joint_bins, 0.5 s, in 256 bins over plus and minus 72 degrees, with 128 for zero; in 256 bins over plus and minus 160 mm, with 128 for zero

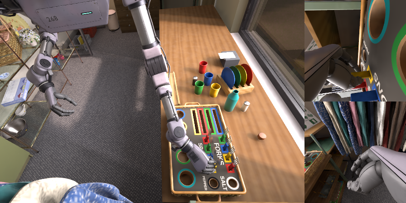R joints -59 3 139 40 -40 15, 177 -156 273, 9 72 -69, 96 -25 -14, 26, tips 15 26 125, 22 67 125, 5 67 125, -13 68 122, -33 68 109. L joints 12 10 55 103 32 -140, 522 452 102, 16 82 -56, -98 8 -17, 4, tips 15 -32 124, 21 -57 125, 5 -45 63, -12 -42 56, -28 -40 51. Torso joints 712. Base. Camera 714 217 851, -64 3 -77, 15 98 -9

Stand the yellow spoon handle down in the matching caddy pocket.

128 128 128 128 128 128 69 128 128 128 128 128 128 128 128 128 128 128 128 128 128 128 128 128 128 128 128 128 18 124 148 135 130 109 136 128 128 128 128 128 128 128 128 128 128 128 128 128
